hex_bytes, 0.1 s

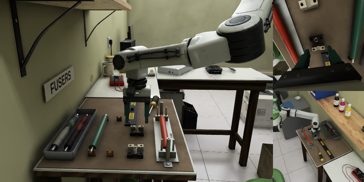R 3 350 760, 0 100 0, -100 0 4, 59. Base. Camera 398, 0 31 95, 100 0 0

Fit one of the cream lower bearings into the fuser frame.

8018008628008008005F0800800800
